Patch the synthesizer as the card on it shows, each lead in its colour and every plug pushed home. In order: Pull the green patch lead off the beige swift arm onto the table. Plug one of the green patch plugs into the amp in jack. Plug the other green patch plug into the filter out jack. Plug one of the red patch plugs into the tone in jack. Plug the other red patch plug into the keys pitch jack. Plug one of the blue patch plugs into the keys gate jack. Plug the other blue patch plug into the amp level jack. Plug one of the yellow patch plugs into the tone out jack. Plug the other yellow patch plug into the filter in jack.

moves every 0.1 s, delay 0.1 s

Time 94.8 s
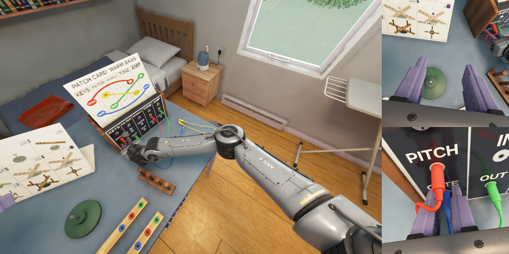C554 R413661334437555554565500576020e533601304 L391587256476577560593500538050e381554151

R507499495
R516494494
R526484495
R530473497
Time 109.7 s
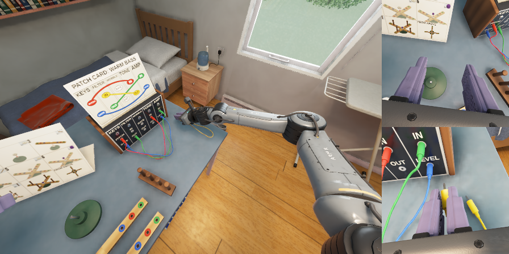C554 R477649375433556549559500581011e592592311 L391587256476577560593500538050e381554151

R463486477500504500500
R466494479500504500500e472499506
R474508487e477504503
R482519495
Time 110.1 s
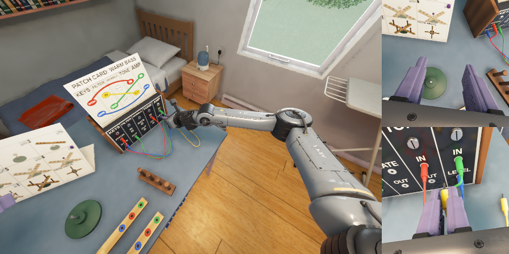C554 R462645366436556553564500577011e582591314 L391587256476577559593500538050e381554151

R487522500
R488520501
R487517500
R487516499
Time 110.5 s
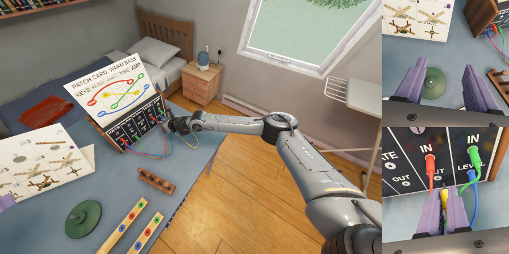C554 R456654366437556553564500576011e575596314 L391587256476577559593500538050e381554151

R487516501
R488517501
R489511504
R492507505
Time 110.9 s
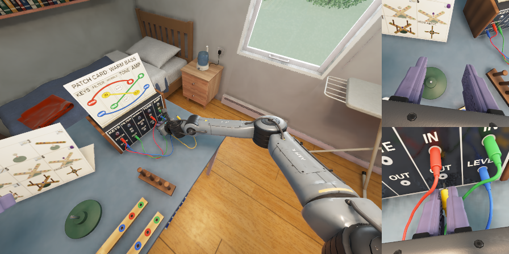C554 R451660366437556553564500577011e568599313 L391587256476577559593500538050e381554151

R496504503
hold
hold
R498499502501501500500
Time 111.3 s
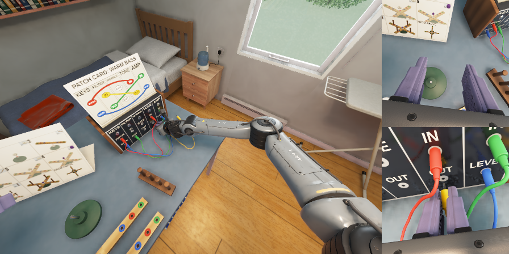C554 R449662367437556553564500577011e565600313 L391587256476577560593500538050e381554151

R496499504
R494499504
R494499505
R494499505
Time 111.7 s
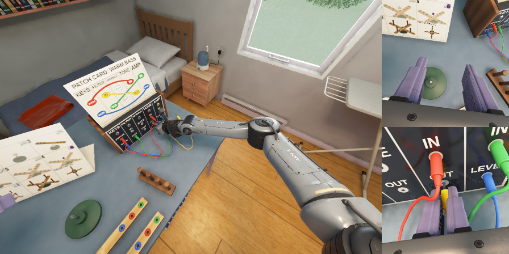C554 R447661369437556554565500576011e563600312 L391587256476577560593500538050e381554151

R494498506
R492497507
R490495510
R489495510
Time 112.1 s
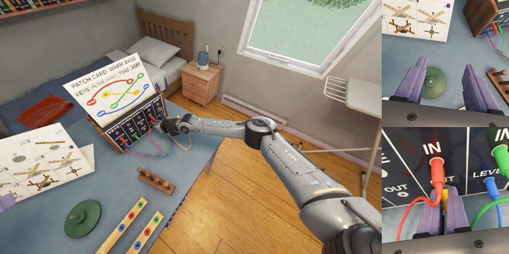C554 R446662370437557553565500576011e560600312 L391587256476577559593500538050e380553151

R488494512
R488496512
R489497512
R492497508
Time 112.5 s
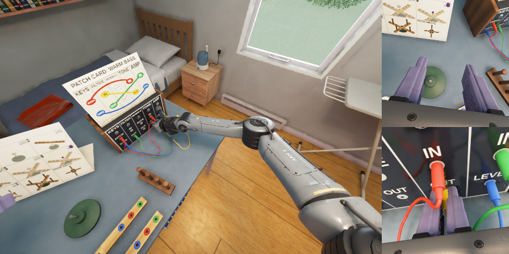C554 R445662371438558553564500577011e558600312 L391588256476577559593499538050e380553151

R495497506
R498498503
R500498501
R500498501
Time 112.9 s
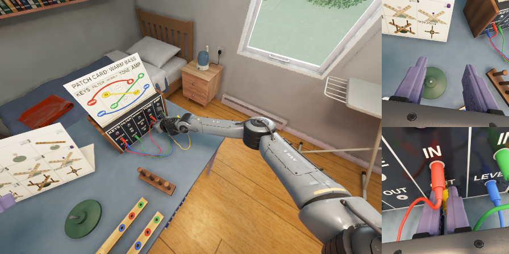C554 R445662371437557553565500576011e559600312 L391587256476577559593500538050e380554151

hold
hold
R497497503
R495496505
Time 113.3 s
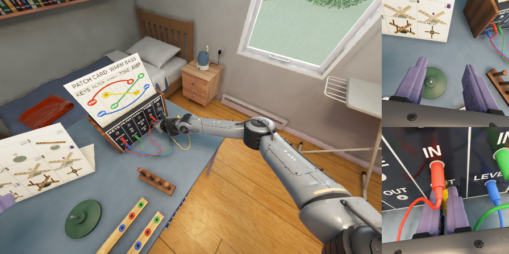C554 R445662371437556554565500576011e559600312 L391587256476577559593500538050e381554151

R492495507
R490494509
R489494511
R488494513
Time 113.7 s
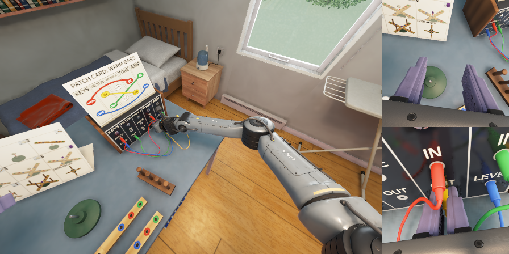C554 R444662371438558553565500576011e557600312 L391588256476577559593499538050e380553151

R488495511
R488495510
R488496510
R488497510
R491498508
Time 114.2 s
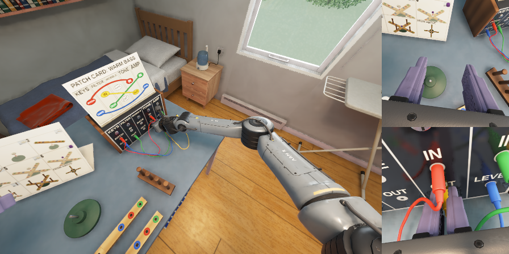C554 R444662371438558553565499576011e557600312 L391588256476577559593499538050e380553151

R494498505
R498499503
R500499500
R500499500
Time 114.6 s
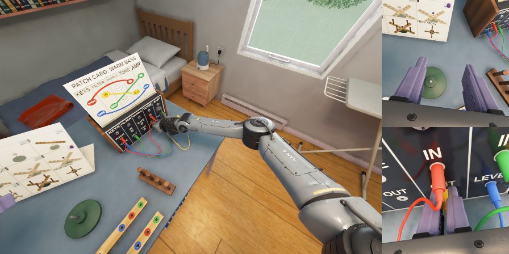C554 R445662371437557554565500576011e558600312 L391587256476577559593499538050e380554151

hold
hold
R500499500500500500510
hold
hold
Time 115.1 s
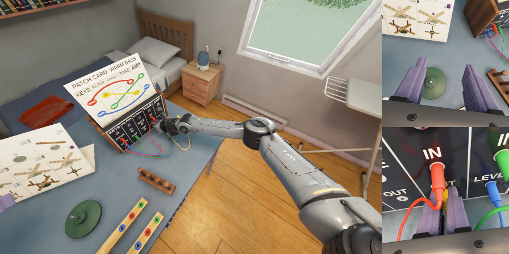C554 R445662371437556554565500576011e559601312 L391587256476577560593500538050e381554151

hold
hold
hold
R503500498
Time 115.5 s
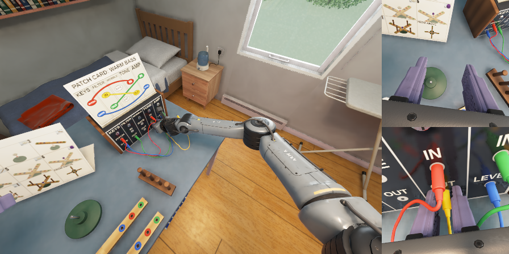C554 R445661371437556554565500576021e559600312 L391587256476577560593500538050e381554151

R509499495
R518493494
R528483495
R530470497
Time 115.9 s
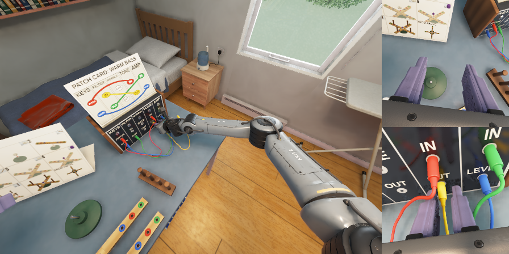C554 R451659369437556554565500576021e564600313 L391587256476577560593500538050e381554151

R526460499500501500500
R526465510500505500525
R532483527500511500500
R536500538499515500500e510496500
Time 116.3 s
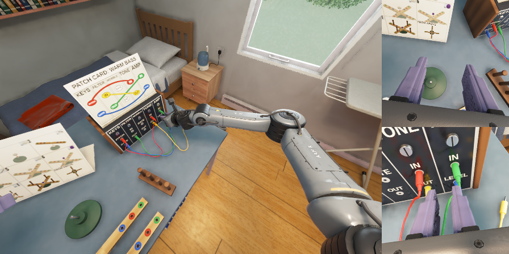C554 R464645372440556558569500572021e578593314 L391587256476577560593499538050e381554150

R535510538499516500500e503499500
R529520532500513500500
R522532523500509500500
R514533515500505500500
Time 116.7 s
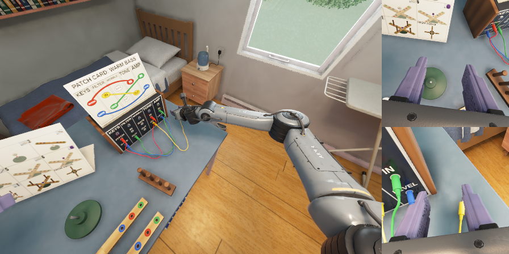C554 R478651387454556568583500556046e581593314 L391587256476577560593500538050e381554151

R508522509
R504512504500501500500
hold
R500501500
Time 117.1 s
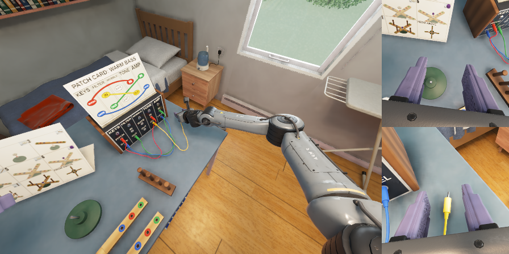C554 R481660390456556570585501553046e580597313 L391587256476577560593500538050e381554151

hold
hold
R499501500501502500476
R499502500501504500500
R499504499500508500500
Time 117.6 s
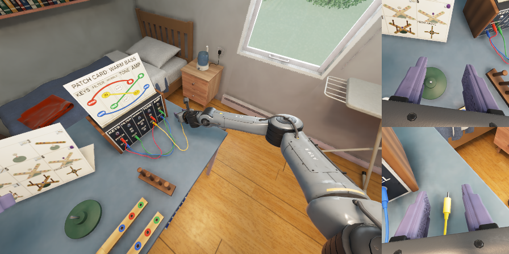C554 R481660391458556571586500551046e579598313 L391587256476577560593500538050e380554151

R498505499500511500500
R496508499500511500500
R497512501500509500500
R498516504501505500500
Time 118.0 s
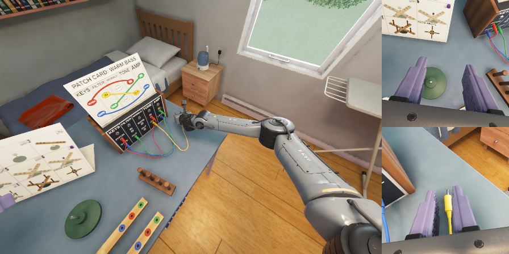C554 R480663390469556577593500538022e574600312 L391587256476577559593500538050e381553151

R498518505
R499515504
R499511502
hold
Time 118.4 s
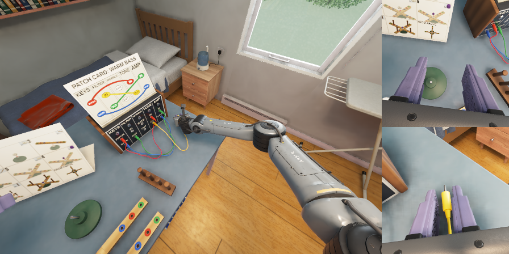C554 R479670392471555578594500535022e569604311 L391587256476577559593500538050e381553151

R500502500
R500501500
R500501500499500499478
hold
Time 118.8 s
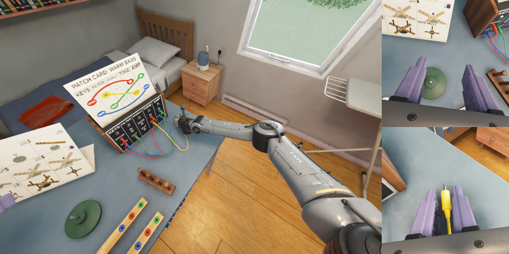C554 R479671392471555578594500535022e569604311 L391587256476577560593500538050e381554151

R500501500500500500500
hold
hold
hold
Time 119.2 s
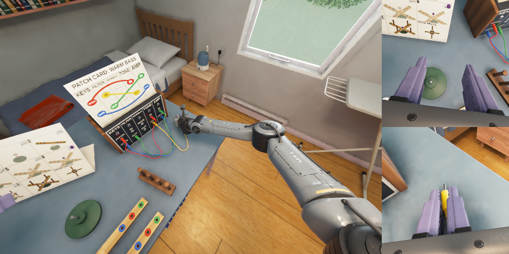C554 R479671392471556578594500535011e568604311 L391587256476577560593500538050e381554151

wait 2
R501494499
R500486497
R494473492500498500500
R488464485500496500500
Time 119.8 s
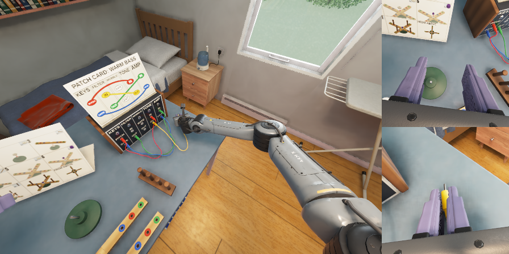C554 R479668392471556578594500535011e570603312 L391587256476577560593500538050e381554151

R482460479500495500500
R477462473500493500500
R472468468500491500500
R468476464500489500500
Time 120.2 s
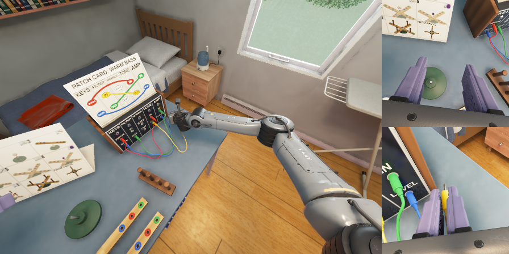C554 R471651382465556575590500543011e573598313 L391587256476577560593500538050e381554151

R464486461500487500500
R463494459499487500500
R463499458499487500500
R462501458500486501500
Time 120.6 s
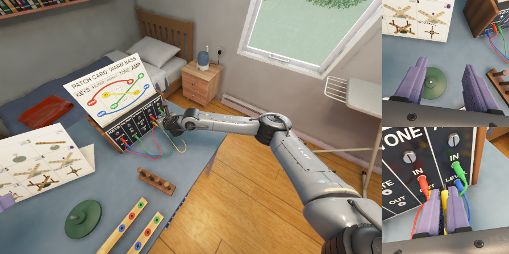C554 R456644365452556567581500559011e569597314 L391587256476577560593500538050e381554151

R462504460500488501500
R462506463500490500500
R464506471500492500500
R469506480500494500500
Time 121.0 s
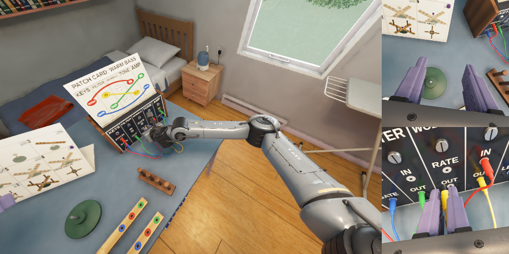C554 R439646347440556557569500572011e560599313 L391587256476577559593500538050e381553151

R478505492
R486503502500499500500
R494501504
hold
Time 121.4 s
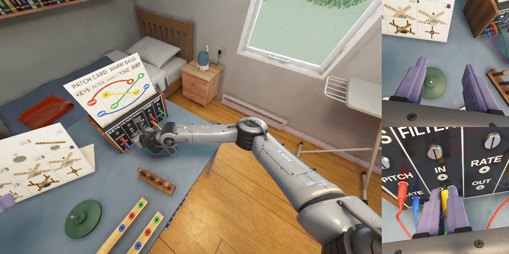C554 R429648343437556554565500576011e551599311 L391587256476577559593500538050e381553151

R500500500
hold
hold
R498500502
R496500503
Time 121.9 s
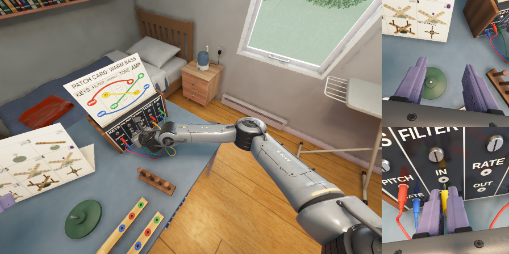C554 R428648343437556554565500576011e550599311 L391587256476577560593500538050e381554151

R495499504
R495499504
R495499504
R495499506
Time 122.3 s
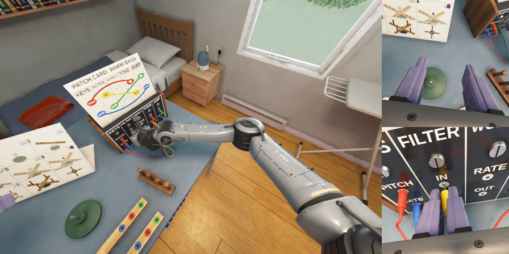C554 R426648344437556553565500576011e548599311 L391587256476577560593500538050e381554151

R493498507
R491497509
R491497510
R489496512
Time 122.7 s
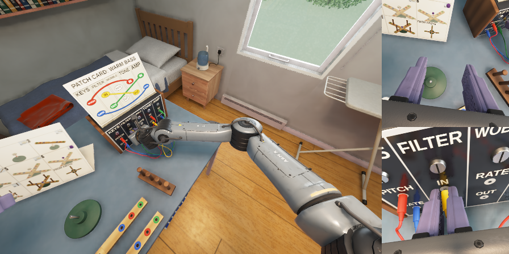C554 R424648346437557553564500577011e546598310 L391587256476577559593499538050e380553151

R489497513
R490498512
R494499508
R496499505
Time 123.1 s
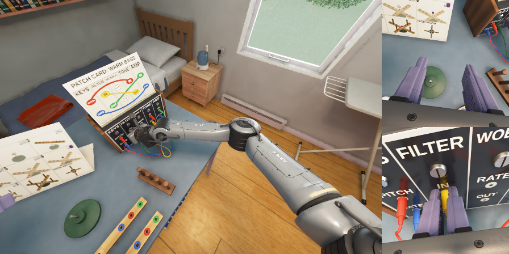C554 R423648347437558552564500577011e544598310 L391587256476577559593499538050e380553151

R499499503
R500499500
R501499500
hold
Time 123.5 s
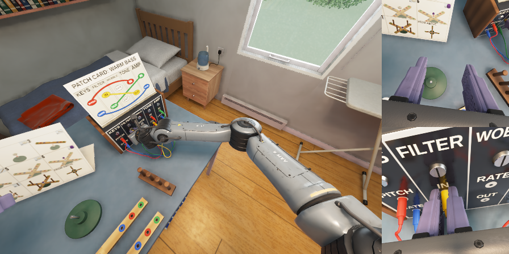C554 R424648346437556553564500576011e545599310 L391587256476577560593500538050e380553151

hold
R500499500500501500510
R501499500500501500509
hold
